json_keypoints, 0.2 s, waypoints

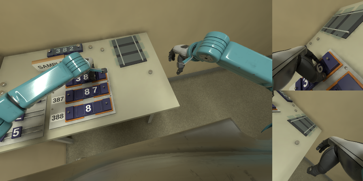R 456 -288 98, 0 0 -100, 100 0 0, 66, tips 15 6 125, 21 87 125, 4 87 125. L 554 100 30, 1 4 -100, -100 1 0, 26, tips 15 -17 124, 15 -73 126, 6 -44 70. Base. Camera 133 -16 556, 46 -12 -88, -25 -97 0
{"right": {"points": [455.6, -288.2, 218.0, 412.5, -288.6, 98.0, 498.6, -288.4, 98.0], "thumb": [15.0, 6.0, 124.5], "index": [20.9, 87.3, 125.5], "middle": [3.7, 87.0, 125.4]}, "left": {"points": [553.8, 95.2, 149.8, 531.3, 99.9, 29.8, 577.6, 99.5, 30.0], "thumb": [15.1, -17.3, 123.8], "index": [15.5, -73.3, 125.7], "middle": [6.5, -44.0, 70.4]}, "base": [0.0, 0.0, 0.000]}

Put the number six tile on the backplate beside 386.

{"right": {"points": [456.9, -288.7, 217.8, 412.4, -288.3, 98.2, 499.2, -288.5, 97.5], "thumb": [15.0, 5.8, 124.6], "index": [20.9, 88.0, 125.5], "middle": [3.8, 86.9, 125.4]}, "left": {"points": [552.3, 96.9, 148.8, 533.1, 100.3, 28.5, 575.4, 98.9, 29.2], "thumb": [15.6, -20.7, 123.5], "index": [15.7, -71.2, 125.5], "middle": [6.5, -44.0, 70.3]}, "base": [-0.3, 0.2, 0.000]}
